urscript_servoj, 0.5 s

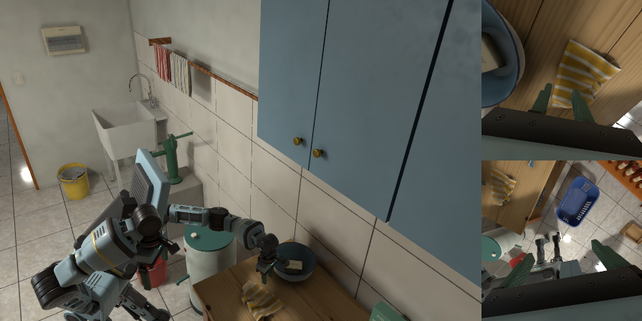R joints 19 147 53 83 -33 114 -140, 370 -252 506, 0 0 -100, 0 -100 0, 110. L joints 117 12 -74 49 -104 98 9, 675 138 109, 3 0 -100, -44 -90 -1, 38. Torso joints 356. Camera 794 -913 1345, -20 84 -51, 97 23 0
servoj([0.3239, 2.5606, 0.9200, 1.4447, -0.5677, 1.9822, -2.4411]) # right
rq_move(0) # right
servoj([2.0430, 0.2075, -1.2860, 0.8576, -1.8157, 1.7059, 0.1639]) # left
rq_move(166) # left
set_torso([0.356])

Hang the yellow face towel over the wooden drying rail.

servoj([2.0402, 0.1791, -1.2891, 0.8415, -1.8010, 1.7247, 0.1405]) # left
rq_move(173) # left
